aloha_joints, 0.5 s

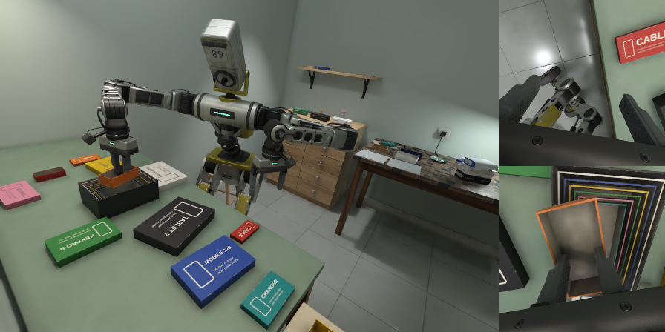R joints 102 35 -99 84 100 -89 51, 506 -172 131, 0 0 -100, -3 -100 0, 32. L joints 92 74 -84 127 95 -96 97, 337 287 117, 0 0 -100, 69 -72 0, 100. Torso joints 336. Base. Camera 1058 426 526, -87 -25 -41, -33 94 11
[1.602, 1.300, -1.469, 2.219, 1.656, -1.671, 1.687, 0.91, 1.779, 0.607, -1.721, 1.471, 1.744, -1.558, 0.884, 0.29, 0.336, 0.000, 0.000, 0.000]

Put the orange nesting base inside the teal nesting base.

[1.604, 1.300, -1.468, 2.218, 1.659, -1.674, 1.687, 0.91, 1.803, 0.707, -1.767, 1.587, 1.750, -1.529, 1.178, 0.32, 0.335, 0.000, 0.000, 0.000]
